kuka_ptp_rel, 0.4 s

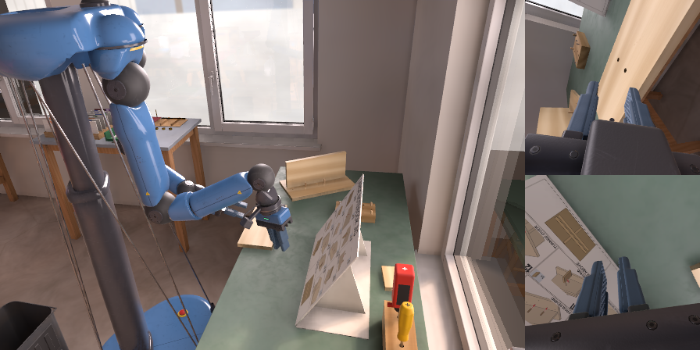R joints 25 -2 118 0 -104 -60, 418 -374 952, 19 -9 -98, -56 81 -18, 17. L joints -51 -23 94 -81 -24 8, 382 -10 862, 85 -39 -36, -38 2 -92, 34. Torso joints 765. Base. Camera 147 -1243 1648, 23 86 -46, 96 -28 -6

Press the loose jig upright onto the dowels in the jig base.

L: PTP_REL {A1 2.15, A2 -2.30, A3 -4.00, A4 -34.85, A5 3.43, A6 25.52}
